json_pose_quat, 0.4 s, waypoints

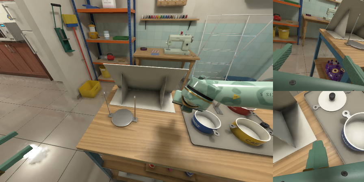R 571 -100 120, 59 -9 -81, -15 -99 0, 0. L 222 503 76, 99 -15 -7, -15 -99 -2, 110. Base. Head 18 38. Camera 211 26 446, 75 24 -62, 30 -95 0
{"right": {"position": [0.571, -0.100, 0.120], "rotation": [0.024, 0.948, -0.071, 0.311], "gripper": 0.000}, "left": {"position": [0.222, 0.503, 0.076], "rotation": [0.045, 0.730, -0.062, 0.680], "gripper": 0.110}, "base": [0.000, 0.000, 0.000], "head": [0.306, 0.668]}

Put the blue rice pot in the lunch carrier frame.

{"right": {"position": [0.563, -0.177, 0.117], "rotation": [0.018, 0.949, -0.056, 0.311], "gripper": 0.032}}
